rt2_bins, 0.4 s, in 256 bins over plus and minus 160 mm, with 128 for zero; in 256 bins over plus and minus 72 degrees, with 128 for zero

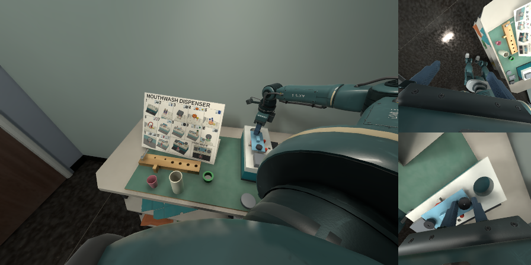R 346 -586 172, 0 0 -100, 36 -93 0, 33. L 393 278 620, 0 0 -100, 0 -100 0, 110. Base. Head -35 42. Camera 98 -48 619, 61 -43 -67, -57 -82 0

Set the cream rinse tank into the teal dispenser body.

0 129 129 138 128 128 128 173 128 128 128 128 128 128 0 128 128 128 128 128
